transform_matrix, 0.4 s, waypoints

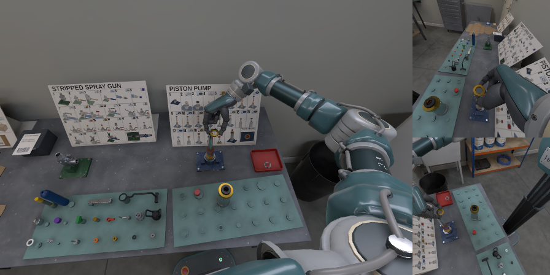R 495 -152 260, -48 18 -86, 37 93 -1, 16, tips 15 25 125, 15 69 125, 6 44 69, -10 41 61, -22 40 55. Base. Head -15 55. Camera 125 -23 783, 55 -15 -82, -26 -97 0
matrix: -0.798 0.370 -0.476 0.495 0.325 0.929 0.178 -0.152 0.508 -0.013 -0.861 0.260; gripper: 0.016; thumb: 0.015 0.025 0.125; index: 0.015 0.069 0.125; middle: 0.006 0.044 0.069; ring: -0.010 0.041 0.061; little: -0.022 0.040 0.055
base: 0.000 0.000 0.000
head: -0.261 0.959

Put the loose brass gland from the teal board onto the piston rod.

matrix: -0.801 0.372 -0.470 0.515 0.327 0.928 0.176 -0.144 0.502 -0.013 -0.865 0.247; gripper: 0.001; thumb: 0.016 0.030 0.123; index: 0.015 0.064 0.125; ring: -0.010 0.041 0.062; little: -0.021 0.040 0.056
head: -0.260 0.959
